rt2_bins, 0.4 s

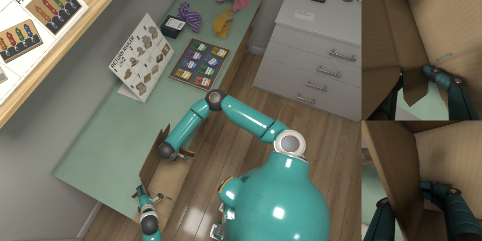R 461 -134 864, 3 -32 -95, 2 95 -32, 4, tips 0 -17 145, 12 4 141, -12 5 141. L 512 108 883, 53 -51 -67, -61 32 -72, 8, tips 0 11 141, 12 -17 145, -12 -10 143. Base. Camera 218 178 2032, 23 -37 -90, -90 -43 -5

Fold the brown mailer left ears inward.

0 128 128 127 129 128 127 255 128 127 128 128 126 127 128 127 127 128 129 129 128 128 128 255 128 133 131 128 123 130 128 125 129 128 128 128
